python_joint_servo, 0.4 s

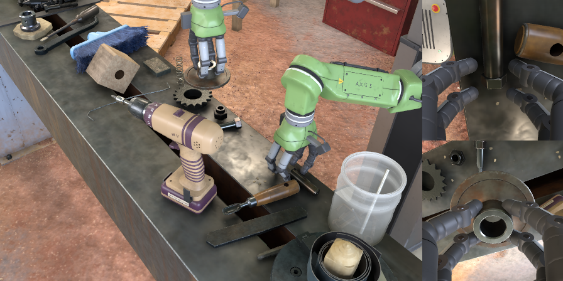R joints -7 19 83 12 119 149 47, 587 -136 1100, 0 0 -100, 20 98 0, 19, tips 19 -18 146, 18 18 146, -18 19 146, -18 -17 146. L joints -19 -11 56 62 50 -135 -106, 476 64 897, 0 0 -100, 100 8 0, 33, tips 18 24 147, 18 -24 147, -18 -24 147, -18 24 147. Torso joints 770. Camera 994 608 1627, -37 -65 -66, -87 49 0
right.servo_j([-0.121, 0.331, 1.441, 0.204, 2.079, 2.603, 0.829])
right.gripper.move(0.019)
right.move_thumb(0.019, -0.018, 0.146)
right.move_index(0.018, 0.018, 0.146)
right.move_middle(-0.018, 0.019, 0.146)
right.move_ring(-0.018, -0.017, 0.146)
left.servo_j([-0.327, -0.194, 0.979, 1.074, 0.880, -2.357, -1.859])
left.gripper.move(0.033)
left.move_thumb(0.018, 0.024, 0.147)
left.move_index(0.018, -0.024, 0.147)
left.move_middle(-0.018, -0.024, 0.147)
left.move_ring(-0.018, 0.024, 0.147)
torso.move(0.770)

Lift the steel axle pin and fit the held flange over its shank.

right.servo_j([-0.121, 0.333, 1.446, 0.200, 2.076, 2.606, 0.826])
right.gripper.move(0.004)
right.move_thumb(0.017, 0.005, 0.136)
right.move_index(0.020, -0.013, 0.130)
right.move_middle(-0.016, -0.014, 0.129)
right.move_ring(-0.016, 0.014, 0.130)
left.servo_j([-0.326, -0.196, 0.972, 1.080, 0.873, -2.347, -1.866])
left.gripper.move(0.019)
left.move_thumb(0.018, 0.020, 0.145)
left.move_index(0.018, -0.018, 0.145)
left.move_middle(-0.018, -0.018, 0.145)
left.move_ring(-0.018, 0.019, 0.145)
